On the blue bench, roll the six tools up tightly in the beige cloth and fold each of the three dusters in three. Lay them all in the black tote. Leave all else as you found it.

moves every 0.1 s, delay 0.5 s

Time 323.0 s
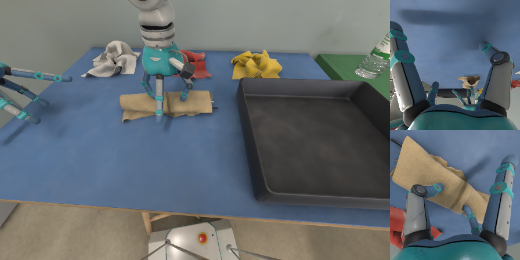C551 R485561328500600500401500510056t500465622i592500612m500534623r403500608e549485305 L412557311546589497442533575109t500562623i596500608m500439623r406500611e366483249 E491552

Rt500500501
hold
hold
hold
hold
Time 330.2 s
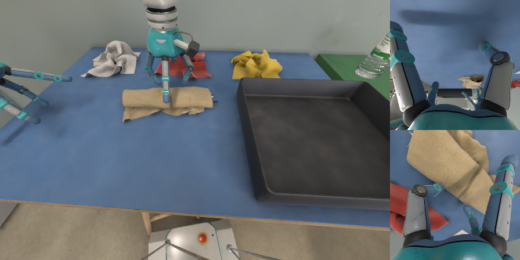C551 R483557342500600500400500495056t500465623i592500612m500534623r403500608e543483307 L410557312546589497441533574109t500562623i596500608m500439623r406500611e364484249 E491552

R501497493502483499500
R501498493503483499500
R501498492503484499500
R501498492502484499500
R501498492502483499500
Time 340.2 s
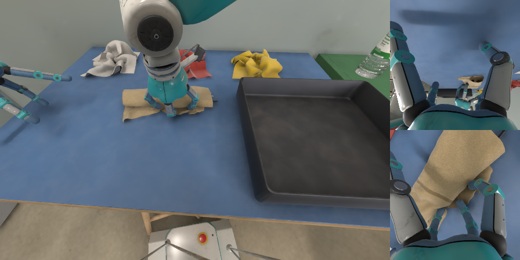C551 R488565323500595530499530405102t500398603i540500623m500514622r460500623e551479307 L412556311546589497442533575109t500562623i596500608m500439623r406500611e366483249 E491552

Rm500506501
Rm500506501
Rm500505502
Rm500496500
hold
hold
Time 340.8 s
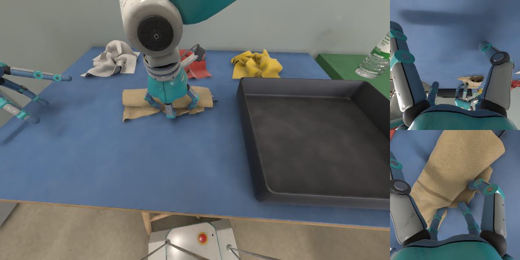C551 R488565323500595530499530405107t500398603i540500623m500519621r460500623e551478307 L412556311546589497442533575109t500562623i596500608m500439623r406500611e366483249 E491552

Rm500496500
Rm500496500
hold
Rm500499501
Rm500501501
Rm500501501
hold
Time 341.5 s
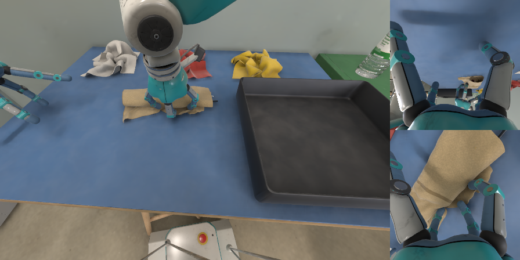C551 R488565323500595530499530405102t500398603i540500623m500514622r460500623e551479307 L412556311546589497442533575109t500562623i596500608m500439623r406500611e366483249 E491552

hold
R501499500
R501499501
hold
R501498501
R501499502
hold
R500500500
R500500500
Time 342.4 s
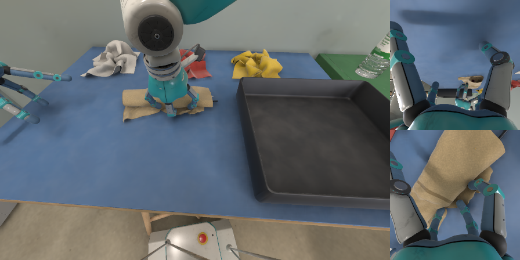C551 R488565323500595530499530405101t500398603i540500623m500513623r460500623e551479307 L412556311546589497442533575109t500562623i596500608m500439623r406500611e366483249 E491552

R500501500
hold
Rm500501501
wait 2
Rm500504500
hold
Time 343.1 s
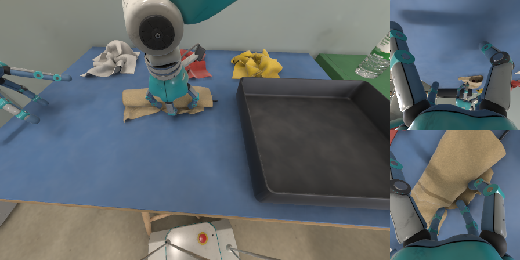C551 R489565324500595530499530405101t500398603i540500623m500512622r460500623e551479307 L412556311546589497442532575109t500562623i596500608m500439623r406500611e366483249 E491552

hold
Rm500504499
Rm500505500
Rm500505500
Rm500507501
Rm500507502
Rm500508502
Rm500508502
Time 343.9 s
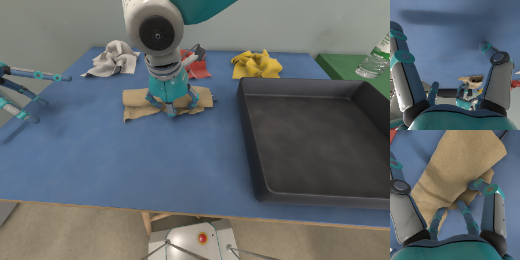C551 R489565324500595530499530405103t500398603i540500623m500515621r460500623e551479307 L412556311546589497442532575109t500562623i596500608m500439623r406500611e366483249 E491552

hold
Rm500508502
Rm500509503
R501500499498500500500
R501500499496500500500
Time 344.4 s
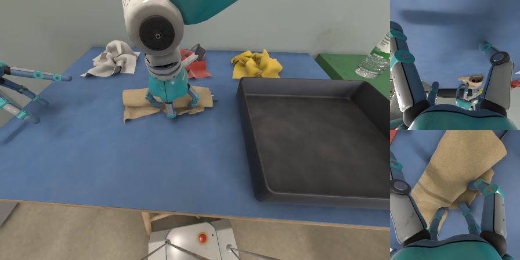C551 R489565324500595530499530405107t500398603i540500623m500518621r460500623e551479307 L412556311546589497442532575109t500562623i596500608m500439623r406500611e366483249 E491552

R500501499495500500500
R500501499494500500500
R500500499495500500500
R500500499496500500500
hold
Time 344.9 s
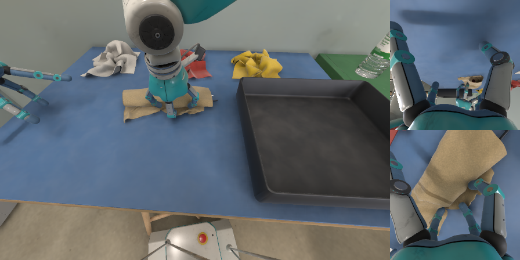C551 R489565324500596527499527404109t500398603i540500623m500521621r460500623e552479307 L412556311546589497442533575109t500562623i596500608m500439623r406500611e366483249 E491552

hold
R501499498503500500500
R501498498506500500500
R500497498507500499500
R500497498506500499500
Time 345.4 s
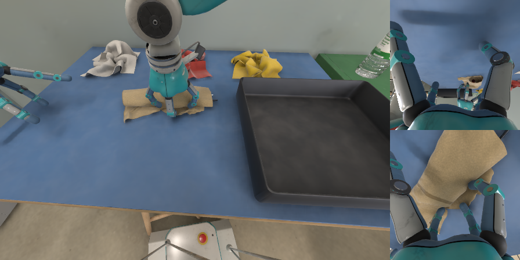C551 R489565324500598520499520402110t500398603i540500623m500522621r461500623e552480307 L412556311546589497442533575109t500562623i596500608m500439623r406500611e366483249 E491552

hold
R500499500501500500500m500504501
hold
hold
Ri493500500m500496501
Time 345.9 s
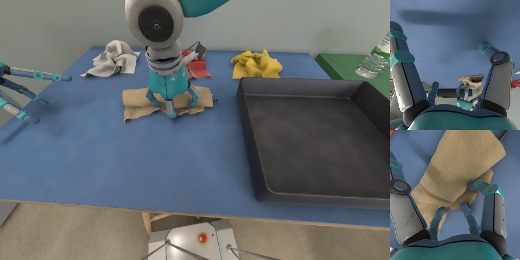C551 R489564324500596528499528404112t500398603i540500623m500524622r460500623e551478307 L412556311546589497442533575109t500562623i596500608m500439623r406500611e366483249 E491552

hold
Ri493500500m500496501
Ri493500500m500496500
Ri493500500m500496500
Rm500496500
Rm500496500
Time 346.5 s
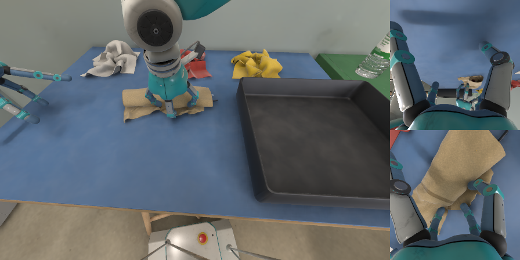C551 R489564324500596529499529404110t500398603i536500623m500521623r460500623e551478307 L412556311546589497442533575109t500562623i596500608m500439623r406500611e366483249 E491552

R500498499m500496500
Rm500496500
Rm500496500
Rm500496500
Rm500496500
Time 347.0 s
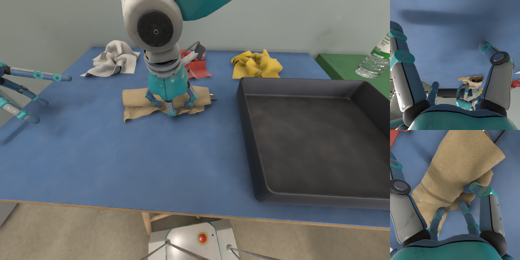C551 R489564324500596529499529404105t500398603i530500624m500517623r460500623e551478307 L412556311546589497442533575109t500562623i596500608m500439623r406500611e366483249 E491552

Rm500496500
Rm500495499
Rm500495499 Lt500494500m500504500
L503498499502503501500t500486500m500511500
L506497499503507501500m500511500
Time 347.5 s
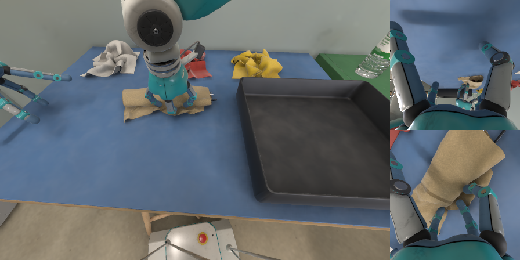C551 R489564324500596529499529404099t500398603i529500624m500511623r460500623e551478307 L412556311546589497442533575109t500562623i596500608m500439623r406500611e366483249 E491552

L509495499505511501500m500511500
L511494499506513502500m500511500
L512494499507514503500t500498500m500512500
L513494499507515503500t500496500m500512500
L513494499507515502500t500493500m500512500
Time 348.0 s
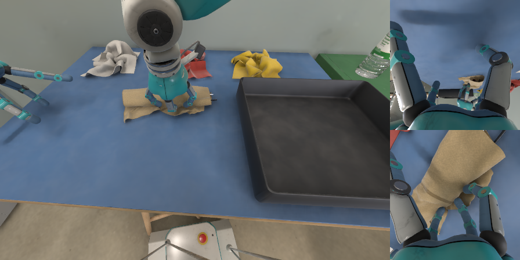C551 R489564324500596529499529404094t500398603i529500624m500506622r460500623e551478307 L413556311545589497446530579090t500550623i596500608m500447623r406500611e366483249 E491552

L513494499507515502500t500491500m500512500
L513494499507515502500t500488500m500513500
L513494499507515502500t500488500m500513500
L514495499507515503500t500488500m500513500
L515496500507515503500t500487500m500513500
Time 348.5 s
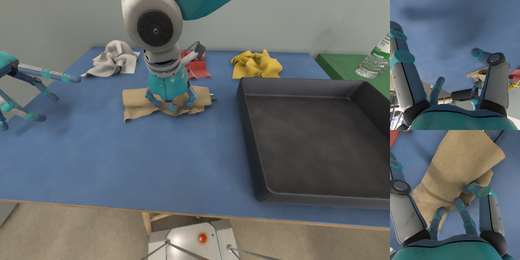C551 R489564324500596529499529404094t500398603i529500624m500506622r460500623e551478307 L420554311540592497468517593068t500544623i596500608m500463623r406500611e368482251 E491552

L516497501507515502500t500487500m500513500
L516499502506515501500t500487499m500507499r498500498
L518500502505515501500t500489500m500504499
L520501503505515501500t500496498i499500501m500508496
L521501504506515501500t500498500i499500500m500502500
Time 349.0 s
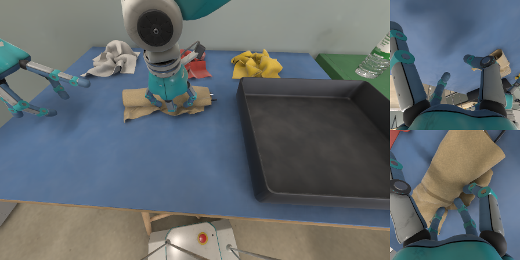C551 R489564324500596529499529404094t500398603i529500624m500506622r460500623e551478307 L427551311534594498496503600032t500526624i596500608m500481624r406500611e370481255 E491552

L521501504506515500500t500498499m500503499
L520501503506516500500t500492497i497500502m500508496r499500499
L520501503506516501500t500499500i501500499m500501500r497500497
L520500503506515502500t500497498i501500500m500506497r498500498
L519500503505515501500t500501502i502500499m500495503r496500497
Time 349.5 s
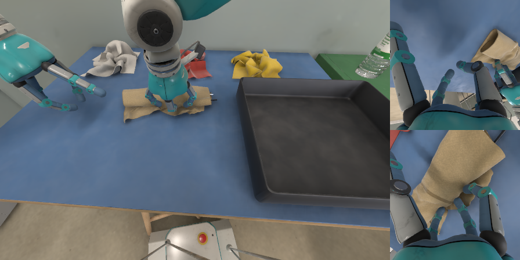C551 R489564324500596529499529404094t500398603i529500624m500506622r460500623e551478307 L439552313532595499528492596008t500513623i595500609m500491622r407500611e375483261 E491552

L518502503505514501500t500499500i500500501m500502499r497500497
L518503502505513500500t500494497i496500503m500508495r500500499
L520506502504511500500t500501501i500500499m500496502r498500498
L521509503503509500500i501500499m500494503
L519510502502508500500i503500498
